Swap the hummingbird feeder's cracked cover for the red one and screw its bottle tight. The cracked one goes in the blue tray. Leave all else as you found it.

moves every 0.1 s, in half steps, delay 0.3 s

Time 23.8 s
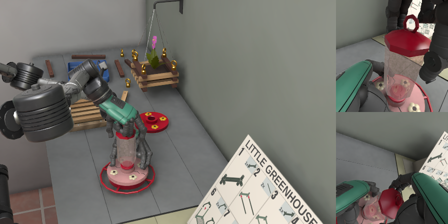C532 R472681505499600501596501473067t515506624i524588626m506588626r490541563l479539558e445612427 L475708507492575434402507520079t516500624i524407625m506406625r490460566l479461560e381679584

R501500504498616502500e488476585
R503500505500614502500 Lt486500498
R505500503500614502500 Lt494499500i500501500m498505500
R504502501499614504500 Lt498494500i500504500m499505500r500500499l500500499
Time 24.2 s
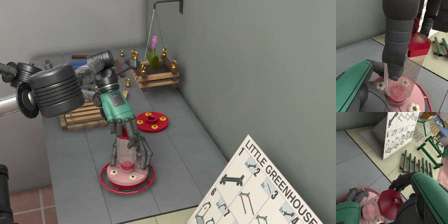C532 R472681504500600501549501413067t515506624i524588626m506588626r490541566l478539559e446610446 L475708507492575434402507520079t516500625i524407625m506406625r490460566l479461560e381679584

R504502501500614502500e507528514 Lt499488501i500506501m499508500r500500497l500500497
R504502501500612502500 Lt497490500m498507500
R504500499500612502500 Lt496493500i500501500m497506500r500500497l501500497
R505502497500614502500 Lt494497500i500498500m496505501r500500497
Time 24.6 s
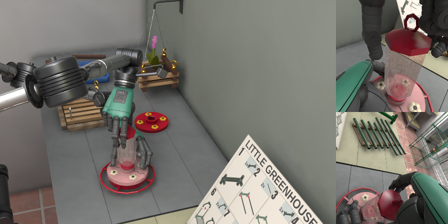C532 R472681505500600501481501402067t515506624i524588626m506588626r490541566l478539559e446613456 L475708507492575435402507520078t517499625i524408625m508406625r490460566l479461560e381679584

R504502499500614502500 Lt494499500i500497500l500500498
R504502499500614502500 Lt494501500i500497500m496504501r500499498l500499498
R504500499502614502500 Lt493502500l500499499
R504500499502614500500 Lm496503501r500499501l500500501
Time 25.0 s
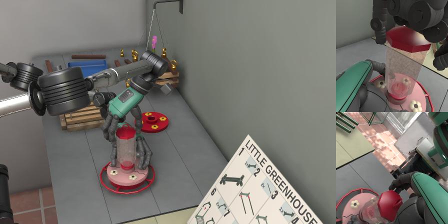C532 R472681505501600500412501453067t515506624i524588626m506588626r490541566l478539559e448618452 L475708507492575435402507520072t522495625i524412626m510404624r490460562l479461556e381679584

R504500499502614500500 Lt493503500i500499500
R502500498500614502500 Lr500500502l500501502
R502500498502614502500e466476401 Lr500500502l501500502
R502500498502614500500 Lr500500502
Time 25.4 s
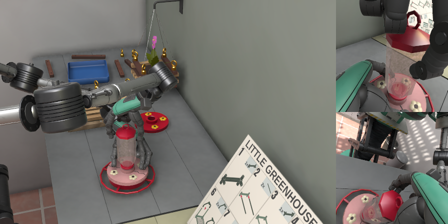C532 R472681505500600500402500520067t515506624i524588626m506588626r490541566l478539559e448618436 L475708507492575435402507520073t522495625i524409626m510405624r490460560l479460554e381679584

R502500498500614500500e457482413 Lm496502501
R500500500502606500500 Lr500500501l500500501
R499500504502598500500 Lt493504499i500499499
R499498504502578500500 Lr500500501
